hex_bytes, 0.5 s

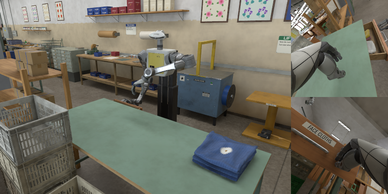R -284 908 2253, -59 42 -69, -27 -91 -32, 4, tips 17 41 134, 25 59 135, 6 61 135, -11 61 131. L -72 590 1778, 0 100 -1, 98 0 -19, 42, tips 14 -22 134, 24 -79 135, 6 -80 135, -11 -80 131. Base. Camera 1600, 0 33 94, 100 1 0

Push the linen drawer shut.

7FE8E8A0A8087F7803DFE800800800800800800800800800800800800800800800800800800997800800800800800800800800800800800800800800800
